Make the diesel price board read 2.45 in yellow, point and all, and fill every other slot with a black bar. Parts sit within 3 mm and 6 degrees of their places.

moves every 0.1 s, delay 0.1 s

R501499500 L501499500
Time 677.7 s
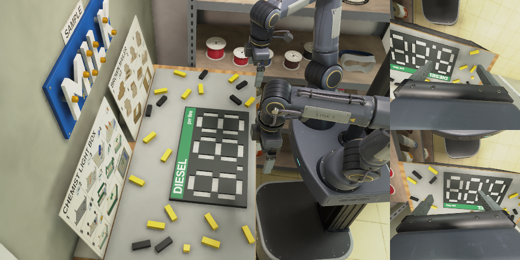C550 R550708486500600500507500400110e610650536 L547711402500600500507500400110e623650384

B502505494
B507517479
R501500499 B513532461
B518543448
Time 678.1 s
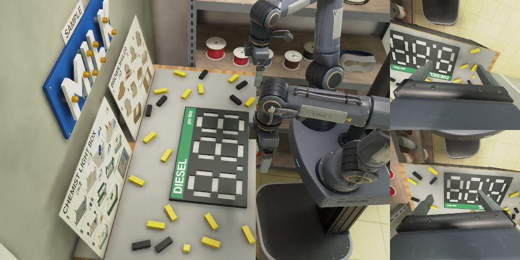C550 R549708485500600500500500400110e612650531 L540710401500600500500500400110e617650379

L500501496 B519545446
B516538454
B509523472
hold
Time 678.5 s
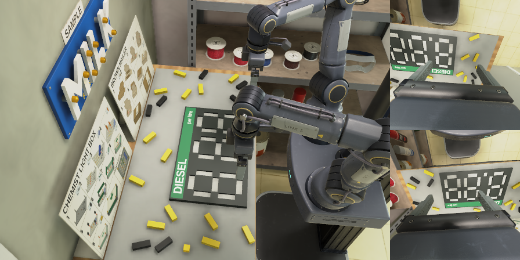C550 R547708480500600500489500401110e616650518 L529711397501600500489500401110e601650366

hold
hold
hold
hold
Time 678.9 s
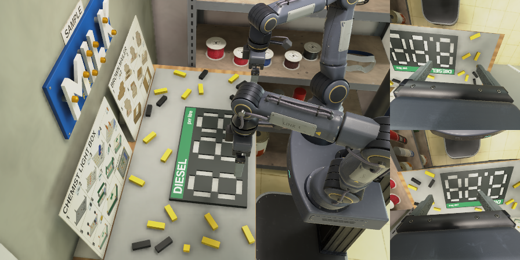C550 R548708481500600500489500401110e616650519 L529711399500600500488500401110e601650367

hold
hold
hold
R501506505500505500460 L499506496500502500460
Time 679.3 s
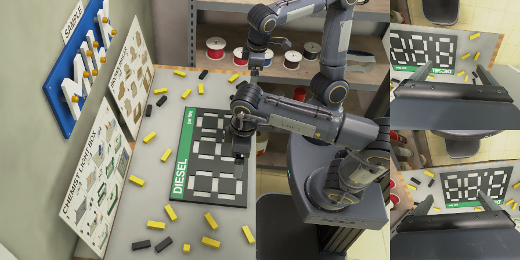C550 R547708481500600500488500401110e616650518 L529711399500600500488500401110e601650366

R500514510500510500460 L496513491500503500460
R499523517500513500460 L494522486500504500460
R499530523500513500500 L492529482500504500460
R499537528500513501500 L490536477500504500460
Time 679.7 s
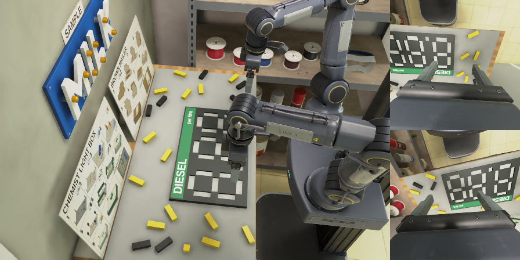C550 R547719489501600500471500404090e617650519 L526721392501600500483500401066e599650366

R498541530500512501460 L489539475500504501460
R498544533500513500460 L488542473500504501473
R498544533500513500462 L487542473500504500500
R498543532500513500500 L487541473500503500500
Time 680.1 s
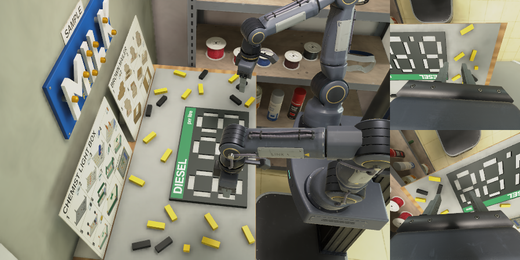C550 R545735500500600500456500410070e616650520 L521737382501600500478500402032e593651367

R499543532501513500500 L488541473500503501500
R499543532501513501500 L488542472500504501500
R498542531500512501500 L488540474499504501500
R498543530500513500500 L489541475499504500500
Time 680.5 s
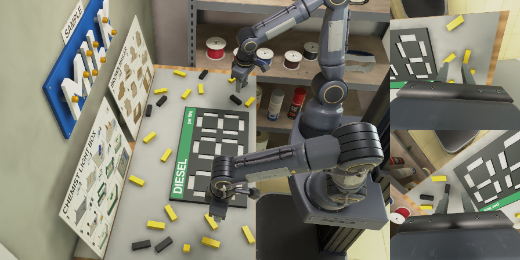C550 R544753513500600500440500420032e609652522 L516754371500600500473500404032e582655366

R499540526500513500500 L490538479500504500500
R500535520500513501500 L493534484500504501500
R500528513501512501500 L496527490500504501500
R500520506501508500500 L499519495
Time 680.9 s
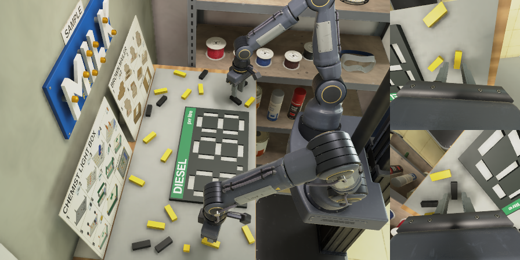C550 R543769522500600500426500433032e599655524 L512769364500600500467500406032e573660365

R500513502500504500500 L500512498
R501506501 L501506500
hold
L501499500
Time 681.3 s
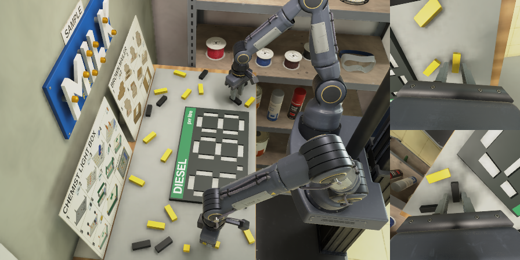C550 R543772523500600500424500435032e597656524 L512772364500600500467500406032e571661364

hold
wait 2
L501498500
hold
R502499500
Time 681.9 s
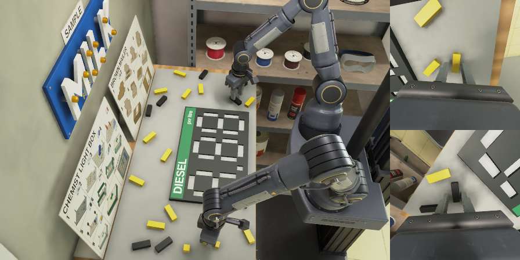C550 R543772523500600500424500435032e597656524 L512772364500600500467500406032e571661364

hold
hold
hold
R500504499 L501504500
R499509499 L500509499
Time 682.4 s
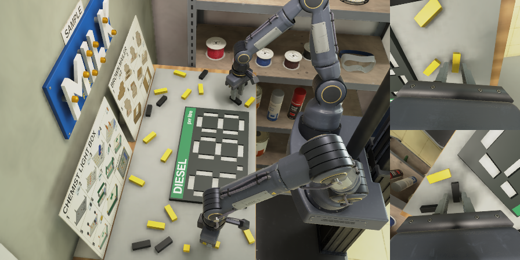C550 R543773523500600500424500435032e596656524 L512772364500600500467500406032e570661364

R499511499 L500512499
R500509500 L500510499
R501506500 L501506500
R501503500 L501503500
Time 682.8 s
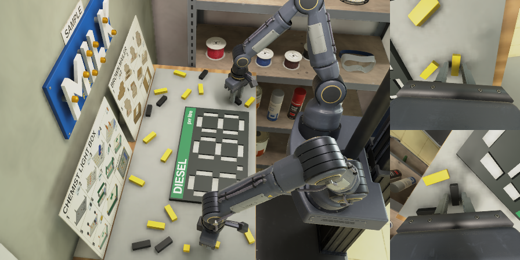C550 R543777522500600500424500435032e593658524 L512777364500600500467500406032e568663364

hold
hold
R501500500500500501478 L501499500500500500478
hold
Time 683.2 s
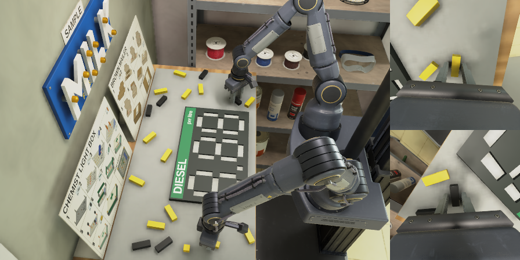C550 R543777522500600500424500435032e593658524 L512777364500600500467500406032e568663364

hold
hold
hold
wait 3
R501490500500498500500 L501491500500499500500
